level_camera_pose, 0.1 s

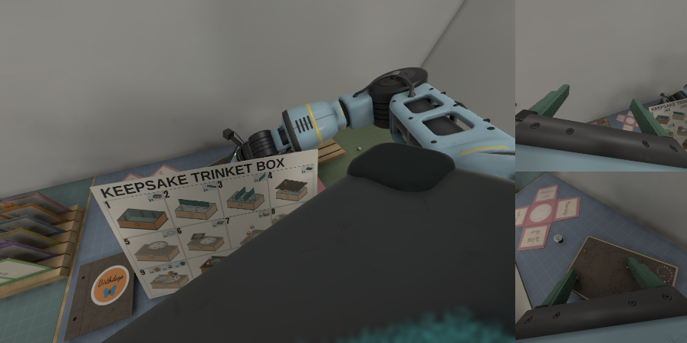R -120 508 396, -65 73 19, 29 0 96, 93. L -491 -19 -122, -9 7 99, 92 39 6, 110. Base. Head -34 53. Camera 532, 0 80 61, 100 0 0
R470627349435573519529500596093 L377495220491507599592539506110 B500500500 E500500

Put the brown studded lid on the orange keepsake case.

R470627349435573519529500596089
